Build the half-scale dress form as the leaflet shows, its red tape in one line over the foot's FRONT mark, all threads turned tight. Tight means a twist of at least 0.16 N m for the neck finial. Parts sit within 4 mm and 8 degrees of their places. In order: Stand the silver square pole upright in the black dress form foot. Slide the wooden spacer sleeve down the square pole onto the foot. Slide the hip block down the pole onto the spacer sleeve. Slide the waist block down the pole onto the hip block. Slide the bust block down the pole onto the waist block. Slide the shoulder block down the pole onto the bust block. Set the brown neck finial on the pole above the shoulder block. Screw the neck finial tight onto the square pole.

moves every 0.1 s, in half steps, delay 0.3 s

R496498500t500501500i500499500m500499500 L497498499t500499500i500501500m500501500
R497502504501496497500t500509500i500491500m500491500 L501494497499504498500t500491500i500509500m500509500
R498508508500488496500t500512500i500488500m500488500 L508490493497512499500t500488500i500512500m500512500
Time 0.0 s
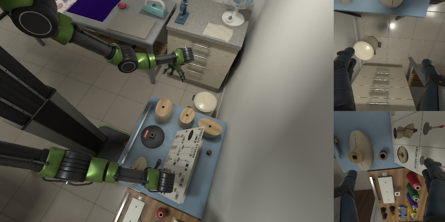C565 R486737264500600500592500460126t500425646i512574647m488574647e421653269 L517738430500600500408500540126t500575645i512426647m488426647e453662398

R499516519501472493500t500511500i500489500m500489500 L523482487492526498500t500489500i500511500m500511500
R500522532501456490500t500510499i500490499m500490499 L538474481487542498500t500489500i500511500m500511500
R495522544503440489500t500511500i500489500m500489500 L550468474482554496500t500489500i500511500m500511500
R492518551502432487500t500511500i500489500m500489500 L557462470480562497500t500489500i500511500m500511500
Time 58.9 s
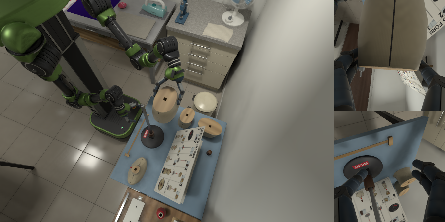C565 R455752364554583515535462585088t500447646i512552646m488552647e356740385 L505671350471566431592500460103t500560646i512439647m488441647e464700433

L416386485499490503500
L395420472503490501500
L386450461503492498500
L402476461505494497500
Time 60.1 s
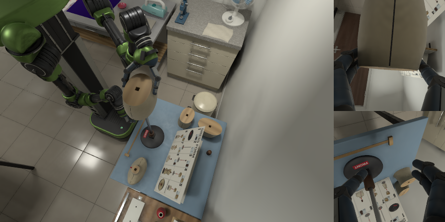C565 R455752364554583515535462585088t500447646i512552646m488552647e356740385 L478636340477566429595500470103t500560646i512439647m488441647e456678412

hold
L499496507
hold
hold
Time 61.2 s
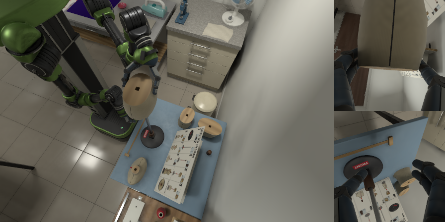C565 R455752364554583515535462585088t500447646i512552646m488552647e356740385 L478636340477567429595501470103t500560646i512439647m488441647e456678412

L499556507497500502500
L501564506
L504572503
L505578502
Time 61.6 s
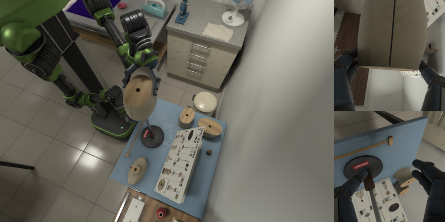C565 R455752364554583515535462585088t500447646i512552646m488552647e356740385 L478640341477566428595500470103t500560646i512439647m488441647e455683413

L509584500
L509588500t500472501m500520501
L509594500
L507600501
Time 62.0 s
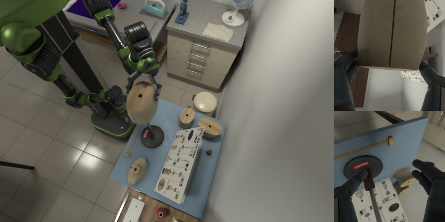C565 R455752364554583515535462585088t500447646i512552646m488552647e356740385 L479652341477565428595500470103t500560646i512439647m488441647e453693418

L505612502
L504622503
L500630504
L498632505
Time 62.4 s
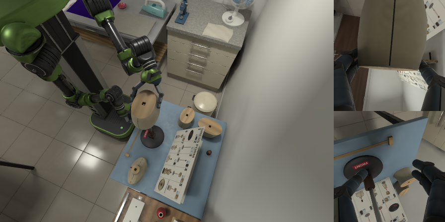C565 R455752364554583515535462585088t500447646i512552646m488552647e356740385 L481668340477565428595500470103t500560646i512439647m488441647e449704424

L498634505
L498636505
L497636504
L497636504
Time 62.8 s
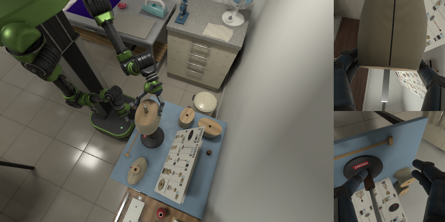C565 R455752364554583515535462585088t500447646i512552646m488552647e356740385 L481690340477565428595501470103t500560646i512439647m488441647e443716434

L497634504
L498630505
L500616504
L500598504
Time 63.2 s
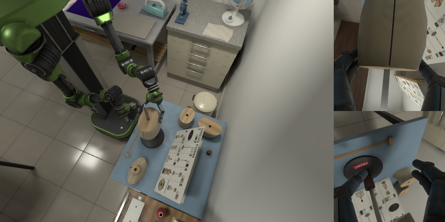C565 R455752364554583515535462585088t500447646i512552646m488552647e356740385 L481713340477565428595501470103t500560646i512439647m488441647e436725444

L499570503
L497548504t500479502i500518502m500515501
L497528504t500493501i500506501m500505501
L497514504t500501500i500499500m500499500
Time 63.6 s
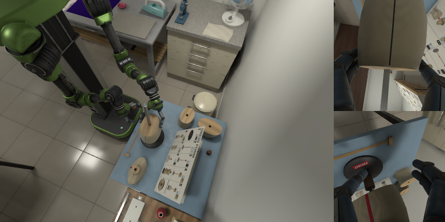C565 R455752364554583515535462585088t500447646i512552646m488552647e356740385 L481734340477565428595501470103t500560646i512439647m488441647e431730451

Lt500502500i500498500m500498500
Lt500503500i500497500m500497500
Lt500504500i500496500m500496500
Lt500507500i500495500m500494500
